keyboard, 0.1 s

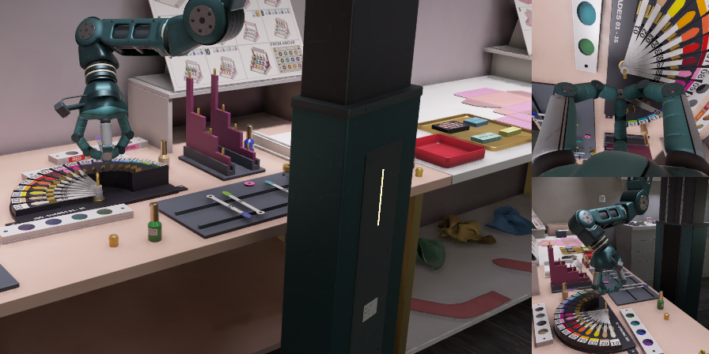R -301 473 1407, 0 100 1, -29 -1 96, 10, tips 0 -14 136, 12 7 136, -11 7 137. Base. Camera 564, 1 33 94, 100 -4 0

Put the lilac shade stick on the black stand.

> a4 f2 s1 q1 x10
